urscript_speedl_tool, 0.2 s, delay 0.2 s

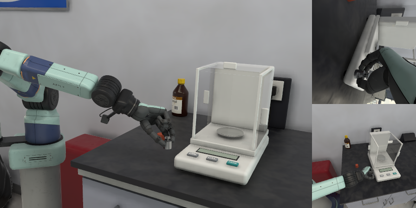R 42 349 926, 57 67 -47, 63 0 77, 19, tips 15 30 124, 24 63 125, 7 64 125, -10 41 57, -21 41 52. Camera 1289, 1 24 97, 100 -3 0

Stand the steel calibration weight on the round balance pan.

speedl(in_tool([-0.002, 0.200, -0.083, 0.17, 0.01, 0.15]), a=5)
rq_move(244)
set_thumb([0.000, 0.000, 0.000])
set_index([0.000, 0.000, 0.000])
set_middle([-0.001, -0.007, -0.001])
set_ring([0.000, 0.000, 0.000])
set_little([0.000, 0.000, 0.000])
